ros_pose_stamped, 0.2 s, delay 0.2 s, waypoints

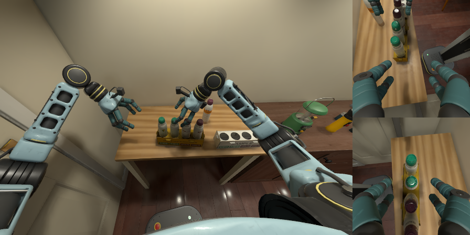R 487 -108 222, 14 50 -85, 96 -26 1, 75, tips 19 -46 131, 19 46 131, -19 46 131, -19 -46 132. L 491 98 243, -18 -55 -82, -95 30 0, 76, tips 19 46 131, 19 -46 132, -19 -46 131, -19 46 131. Base. Head -12 48. Camera 132 -15 617, 65 -14 -75, -21 -98 0
right_pose: {position: {x: 0.4867, y: -0.1079, z: 0.2218}, orientation: {x: -0.765, y: -0.584, z: -0.217, w: 0.162}}
right_gripper: {position: 0.0754}
right_thumb: {thumb_x: 0.0186, thumb_y: -0.0457, thumb_z: 0.1310}
right_index: {index_x: 0.0186, index_y: 0.0459, index_z: 0.1311}
right_middle: {middle_x: -0.0186, middle_y: 0.0458, middle_z: 0.1311}
right_ring: {ring_x: -0.0186, ring_y: -0.0456, ring_z: 0.1315}
left_pose: {position: {x: 0.4913, y: 0.0983, z: 0.2434}, orientation: {x: 0.564, y: -0.769, z: 0.177, w: 0.244}}
left_gripper: {position: 0.0756}
left_thumb: {thumb_x: 0.0186, thumb_y: 0.0456, thumb_z: 0.1314}
left_index: {index_x: 0.0186, index_y: -0.0461, index_z: 0.1315}
left_middle: {middle_x: -0.0186, middle_y: -0.0455, middle_z: 0.1313}
left_ring: {ring_x: -0.0186, ring_y: 0.0459, ring_z: 0.1314}
base: {forward: 0.0000, left: 0.0000, turn_left: 0.000}
head: {pan: -0.209, tilt: 0.838}

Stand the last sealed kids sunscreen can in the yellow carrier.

right_pose: {position: {x: 0.4540, y: -0.2134, z: 0.2318}, orientation: {x: -0.765, y: -0.585, z: -0.214, w: 0.164}}
right_gripper: {position: 0.0753}
right_thumb: {thumb_x: 0.0186, thumb_y: -0.0459, thumb_z: 0.1310}
right_index: {index_x: 0.0186, index_y: 0.0457, index_z: 0.1308}
right_middle: {middle_x: -0.0186, middle_y: 0.0457, middle_z: 0.1309}
right_ring: {ring_x: -0.0186, ring_y: -0.0459, ring_z: 0.1315}
left_pose: {position: {x: 0.4911, y: 0.0972, z: 0.2434}, orientation: {x: 0.564, y: -0.768, z: 0.179, w: 0.245}}
left_gripper: {position: 0.0761}
left_thumb: {thumb_x: 0.0186, thumb_y: 0.0453, thumb_z: 0.1314}
left_index: {index_x: 0.0186, index_y: -0.0465, index_z: 0.1315}
left_middle: {middle_x: -0.0186, middle_y: -0.0449, middle_z: 0.1309}
base: {forward: -0.0001, left: -0.0003, turn_left: 0.000}
